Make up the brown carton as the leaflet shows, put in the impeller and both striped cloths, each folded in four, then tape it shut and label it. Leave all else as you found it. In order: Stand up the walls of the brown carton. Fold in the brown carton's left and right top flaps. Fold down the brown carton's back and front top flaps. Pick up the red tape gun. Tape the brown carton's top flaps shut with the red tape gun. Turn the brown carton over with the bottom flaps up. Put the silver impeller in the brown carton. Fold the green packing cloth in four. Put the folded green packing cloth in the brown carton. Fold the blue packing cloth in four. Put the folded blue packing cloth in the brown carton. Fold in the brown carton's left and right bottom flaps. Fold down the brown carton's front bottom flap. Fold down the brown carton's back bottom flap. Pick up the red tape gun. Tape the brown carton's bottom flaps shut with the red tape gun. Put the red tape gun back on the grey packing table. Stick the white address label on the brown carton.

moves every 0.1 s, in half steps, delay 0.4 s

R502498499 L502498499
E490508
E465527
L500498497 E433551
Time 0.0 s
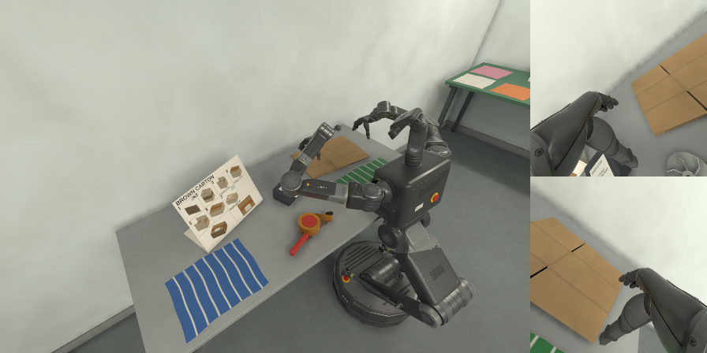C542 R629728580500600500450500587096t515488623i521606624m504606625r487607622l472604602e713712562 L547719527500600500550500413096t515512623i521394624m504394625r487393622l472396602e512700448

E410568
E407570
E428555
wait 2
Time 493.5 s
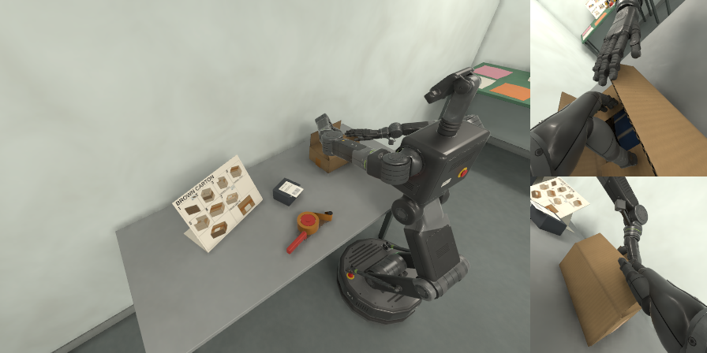C542 R625744572450585517417448519029t555604574i527644596m505652603r482645598l460623585e742700541 L590744579498600503414500450096t516509623i521394624m504394626r487394621l471395602e564681493

R496516503i497497503m502496504l500503494 L494500506
R497516505i497497503l500502494 L493500508t499499500
R496516507l499502496 L492500509
R494518510m502496504l500498503 L490500513
R494518510m502497502l500498503 L489494512
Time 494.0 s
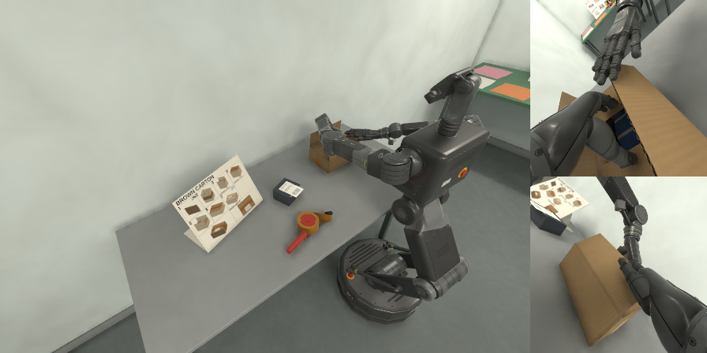C542 R624744572450585517417447519030t555604574i526643597m504655600r482645598l460625583e742700541 L590744580498600503414500450096t516509623i521394624m504393626r487394621l471395602e564681493

R495514509i498498502m503496503l500496506 L490478506502498501500t498499500
R498512503m503498501 L491460500503496502500m499501499
R499510502m502497501 L491450495505494503500t499502500
R500508500i497499501m502499498l500499500 L492450493505496503500t500504501
R499506502497502496500i497499502m502501497l500501499 L492450493507498504500m500499500e465466485
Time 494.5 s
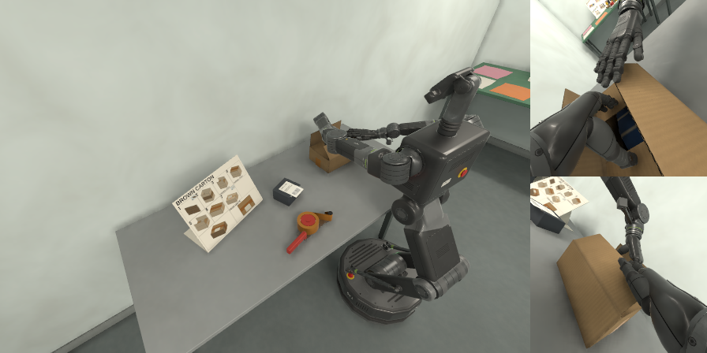C542 R623746575450585516417448519029t555604574i526643598m504654602r482645598l460625583e740700543 L588744583498600503414500450096t516508623i521394624m504393626r487394621l471395602e569681496

R499506502496502495500m500502498l500501498 L493454496509498505500
R498508503m498501500 L493454496509498505500t500501500
R498508503496500495500i498499501m498499502l500500498 L493456496509500505500
R499508502496500495500m499500501l500501498 L492456493509500505500
R499508502494502494500i498498502l500501497 L493458496509500505500
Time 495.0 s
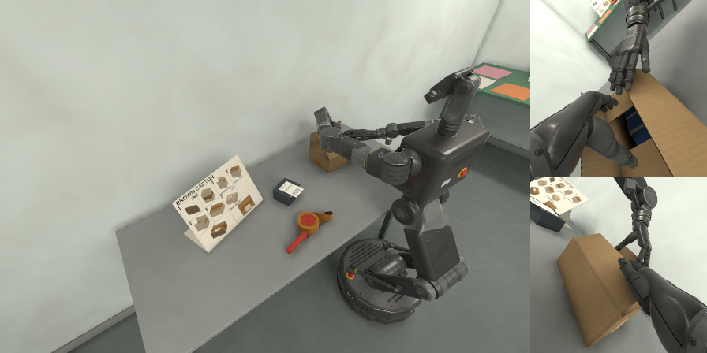C542 R622747575451586516416449520029t555604574i526644597m507653601r482645598l460622586e739699543 L586733582495600508415500447096t515512623i521394624m504394625r487394621l471395602e561676493

R498510503492502493500i498499501l500501497e489488512 L490464497510500506500
R495512504492502493500l500501497e485484514 L492470498512502507500
R495514504492502493500i498498502l500501497e484482516 L489472499512500507500
R495516504491502495500i498498502l500501496e483486514 L491474500512500507500
R497516505491502495500i498497502l499502495e483486514 L488474500512500507500
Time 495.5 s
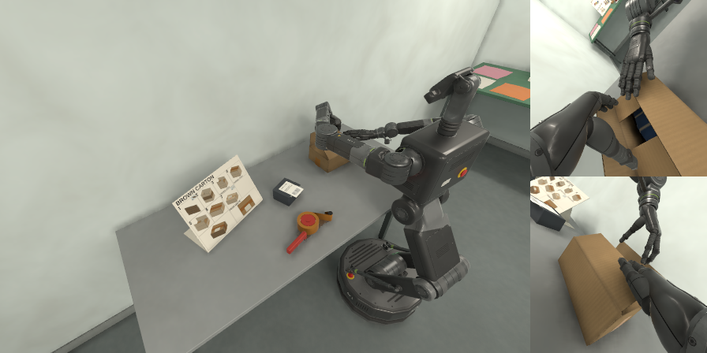C542 R622748576453587514415451521029t555604574i526644596m505653602r482645598l460622586e737698545 L585723582490598515416500446096t515513623i521394624m504393625r487394621l471395602e555669489

R497516505492500493500i498497503e483484514 L488476500512500507500
R498516503491500492500m499499500l500499501e482484515 L485482506512500507500
R498520503492502491500i498498503e482484515 L484488512514500508500
R499520502492502491500i498497504m499499501l501498504e481488513 L484490516515500511500
R498520503492500491500l500498503e483492509 L484490516515500511500
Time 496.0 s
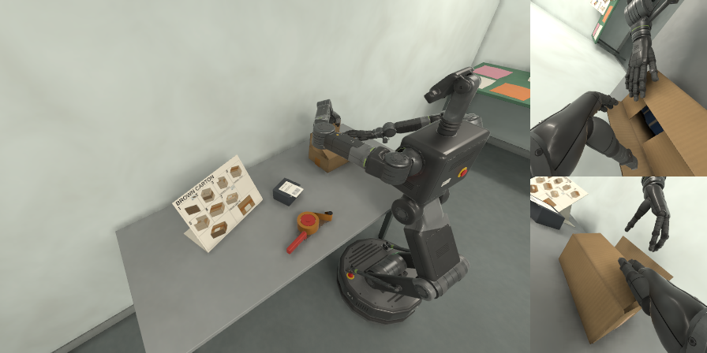C542 R621751578455589509414454523030t555604574i527644595m505654601r482645598l460624583e734694549 L582716583484596525415500447096t515513623i521394624m504393625r487394621l471395602e550665486

R498518503491500492500i498495506m500499502l500500501 L482490515516500509500
R499518502492500493500i498495506m501500500 L484492512512500507500
Ri498495506l500501499 L490494506507500504500
Ri498495506m500501499
hold
